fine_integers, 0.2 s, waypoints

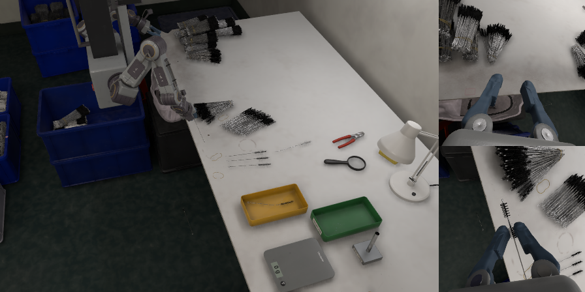R 328 -258 819, 41 36 -84, 90 0 44, 7. L 294 369 909, 79 -22 -58, -26 -97 1, 28. Base. Camera 29 -1633 2058, 21 67 -72, 96 -29 1
32776,-25842,81902,20019,21772,8699,702,29359,36897,90860,26608,-3468,13755,2766,0,0,0

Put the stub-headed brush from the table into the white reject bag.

32826,-25834,81915,20017,21771,8704,800,29405,36912,90869,26604,-3472,13776,2766,-97,505,0
